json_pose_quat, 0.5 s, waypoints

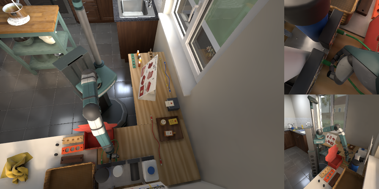R 554 -295 794, 68 20 -70, -55 -50 -67, 0, tips 14 36 105, 19 54 108, 6 45 63. Base. Camera 661 -209 2037, -23 38 -89, 78 62 6
{"arm": {"position": [0.554, -0.295, 0.794], "rotation": [0.266, -0.819, 0.425, -0.278], "gripper": 0.000, "thumb": [0.014, 0.036, 0.105], "index": [0.019, 0.054, 0.108], "middle": [0.006, 0.045, 0.063]}, "base": [0.000, 0.000, 0.000]}

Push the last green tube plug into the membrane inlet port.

{"arm": {"position": [0.533, -0.292, 0.822], "rotation": [0.263, -0.828, 0.410, -0.277], "gripper": 0.015, "thumb": [0.018, 0.026, 0.108], "index": [0.018, 0.068, 0.108], "middle": [0.006, 0.044, 0.073]}}
